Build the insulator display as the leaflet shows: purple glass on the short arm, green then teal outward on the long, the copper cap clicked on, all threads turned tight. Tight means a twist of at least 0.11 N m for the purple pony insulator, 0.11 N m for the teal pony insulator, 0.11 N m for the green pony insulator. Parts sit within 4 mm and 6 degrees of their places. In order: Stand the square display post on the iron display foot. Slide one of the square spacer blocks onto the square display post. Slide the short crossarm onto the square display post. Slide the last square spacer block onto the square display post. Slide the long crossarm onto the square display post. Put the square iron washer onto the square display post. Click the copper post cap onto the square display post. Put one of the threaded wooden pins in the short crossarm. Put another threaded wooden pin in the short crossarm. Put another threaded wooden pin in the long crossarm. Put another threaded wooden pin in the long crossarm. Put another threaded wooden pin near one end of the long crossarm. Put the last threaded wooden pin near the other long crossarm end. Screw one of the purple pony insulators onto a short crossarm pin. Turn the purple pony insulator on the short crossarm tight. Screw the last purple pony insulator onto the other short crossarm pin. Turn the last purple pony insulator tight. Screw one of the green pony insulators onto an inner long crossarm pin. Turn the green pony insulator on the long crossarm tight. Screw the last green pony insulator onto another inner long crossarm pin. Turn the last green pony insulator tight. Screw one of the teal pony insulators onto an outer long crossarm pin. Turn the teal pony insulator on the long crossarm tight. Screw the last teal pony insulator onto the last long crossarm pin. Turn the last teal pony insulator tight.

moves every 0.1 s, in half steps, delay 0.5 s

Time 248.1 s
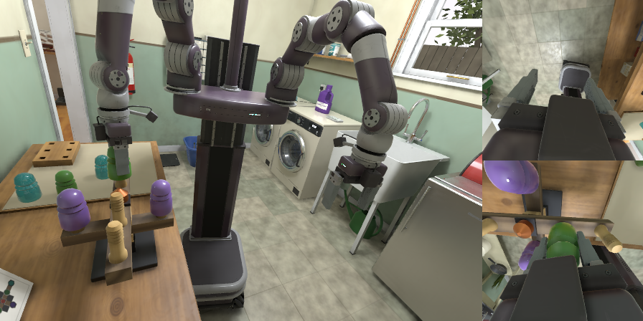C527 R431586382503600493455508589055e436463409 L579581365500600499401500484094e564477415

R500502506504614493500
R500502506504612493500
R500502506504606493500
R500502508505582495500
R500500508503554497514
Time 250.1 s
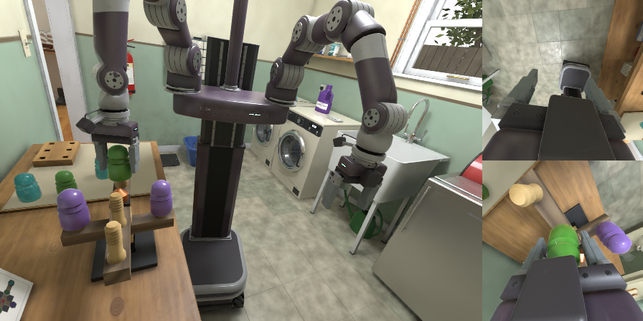C527 R430586382503600492598499518069e435462405 L579581365500600499401500484094e564477415

R501498504498386509500
R501498504496388509500
R500498502496390507500
R499498502496388509500
R499498502496386509500
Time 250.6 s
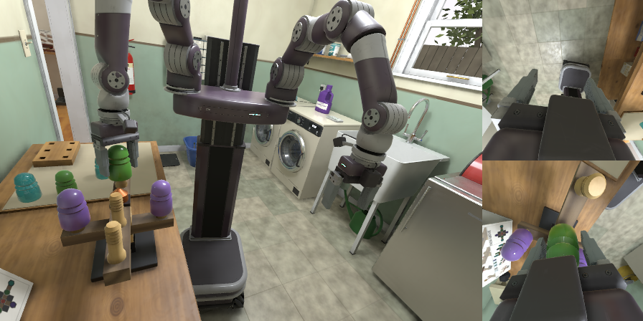C527 R430586382503600492532506594069e436463408 L579581365500600499401500484094e565477415

R500498502496386509500
R500498502496388509500
R500498502496388509500
R500498502496388509497
R500498502496388509500
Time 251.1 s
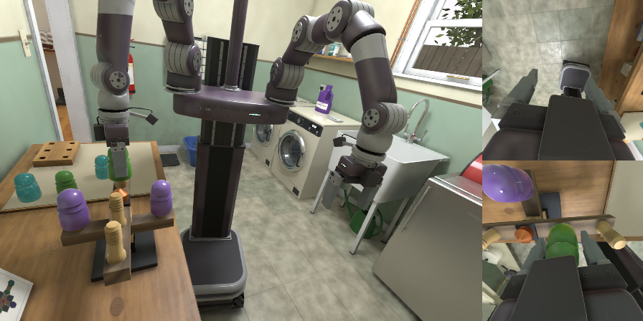C527 R430586382503600492430507571069e436464411 L579581365500600499401500484094e565477415

R499498502496388509500
R499498504498388509500
R500498502498392507500
R500498502497418505500
R500500502497446505460
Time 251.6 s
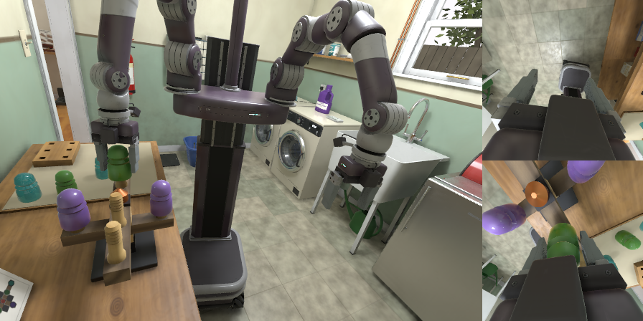C527 R430586382503600492408500460066e438465414 L579581365500600499401500484094e564477415

R500498502497472503460
R501498504500492500460
R499498502500500500490
R499498502500506500490
R500498502501532498490
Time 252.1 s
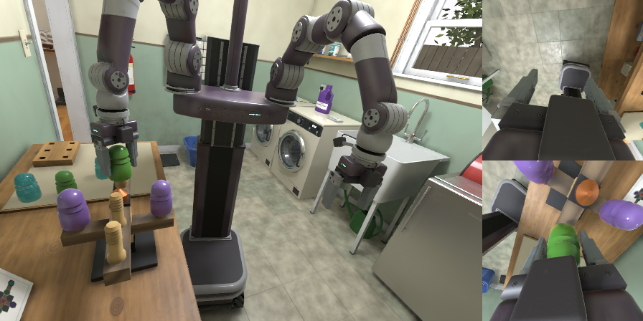C527 R430586382503600493461495408056e438466415 L579581365500600499401500484094e564477415

R500500502503562495500
R500500502502588493500
R500500502504606493500
R500500502504612491500
R499500502504612491500
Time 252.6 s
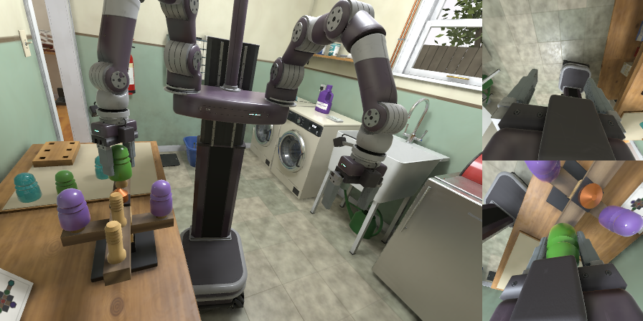C527 R430586382503600493449495414056e438466415 L579581365500600499401500484094e565477415

R499500502504612493500
R501500504504612493500
R500500502504610491500
R499500502504612491500
R499500502504614493500
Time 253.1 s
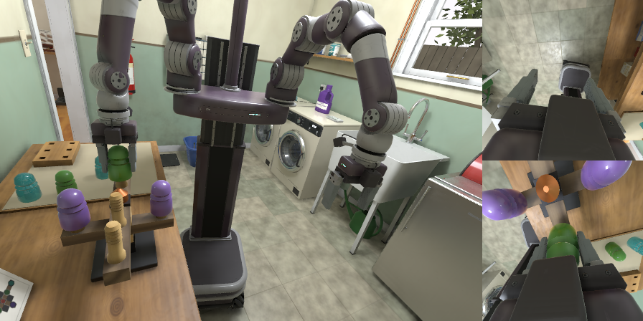C527 R430586382504600493401503489056e437465413 L579581365500600499401500484094e565477415

R499500502504612493500
R499500504504612493500
R499500504504612491500
R501502504504612491500
R501500504504612493500
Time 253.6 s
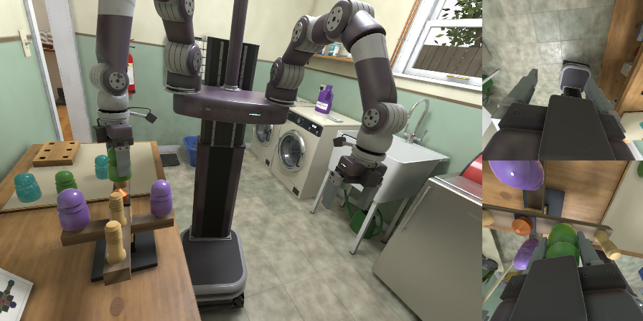C527 R430587382503600493455508589056e436464410 L579581365500600499401500484094e564477415

R501500504504612491500
R501502504504612491500
R501500504506612490500
R501500504504606491500
R501502504502582493500
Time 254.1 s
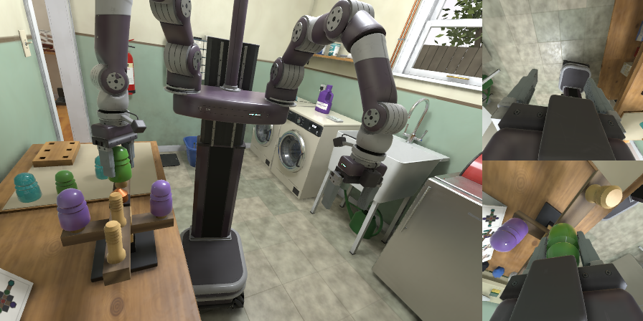C527 R430587382503600492559505580056e435463407 L579581365500600499401500484094e564477415

R501500504503554495513
R501500504501526498500
hold
R500500502500500500500
hold
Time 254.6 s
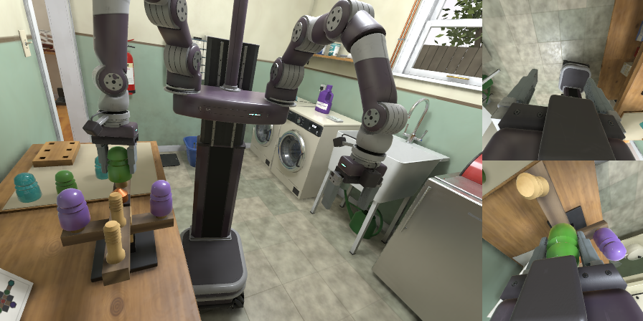C527 R430587382503600492600497505056e434462405 L579581365500600499401500484094e564477415

hold
R499498502499470502500
R499498502497436505500
R501498504498414507500
R501498504498400507500
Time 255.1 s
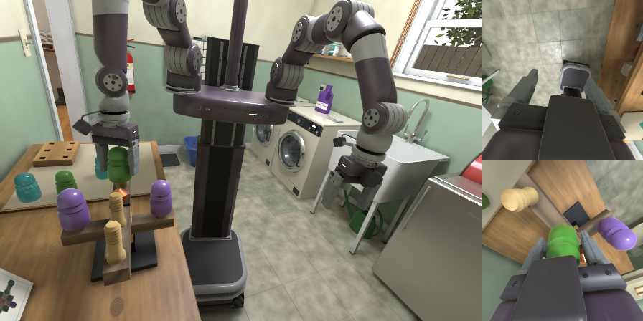C527 R430587382503600493600496493069e434463404 L579581365500600499401500484094e564477415

R500498502496392507500
R499498502496392507500
R499498504496394509500
R501498504496392509500
R500498502496392507500
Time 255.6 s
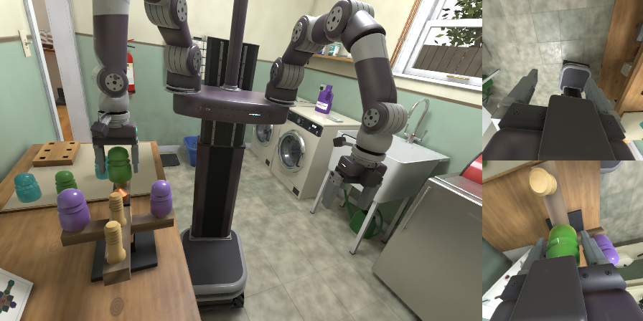C527 R430587382503600493585501553069e435463405 L579581365500600499401500484094e565477415

R500498502498394507500
R500498502496392507500
R500498502496394507500
R499498504496392509500
R500498502496392509500
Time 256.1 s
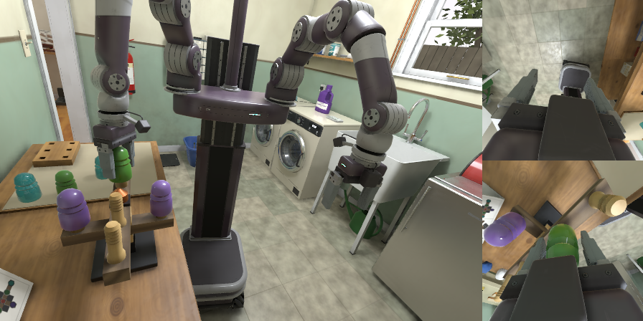C527 R430587382503600493496507600069e435464408 L579581365500600499401500484094e564477415

R500498502496392507500
R500498502498394507500
R499498502496394509500
R499498502496392509500
R500498502496392507500
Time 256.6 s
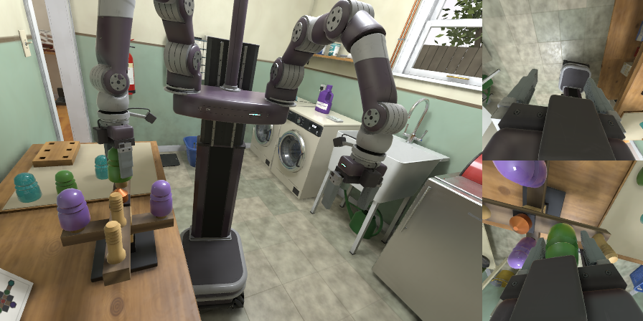C527 R430587382503600493407506536069e436465411 L579581365500600499401500484094e564477415

R501498504496392507497
R500498502496394509500
R500498502496394509500
R500498502496392507500
R501498504496396507500
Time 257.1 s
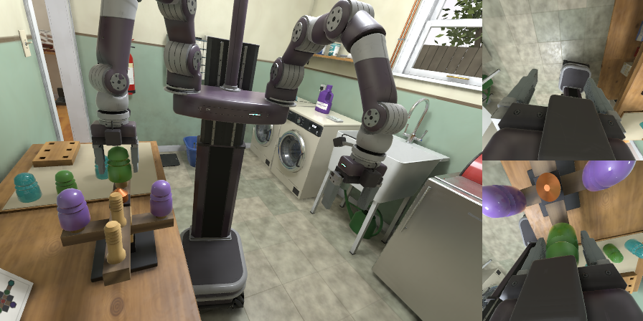C527 R430587382504600493422498437069e437466414 L579581365500600499401500484094e564477415

R499498502498420507500
R499500502499448504460
R500498502499474502460
R500498502498494500460
R501498504500500500490
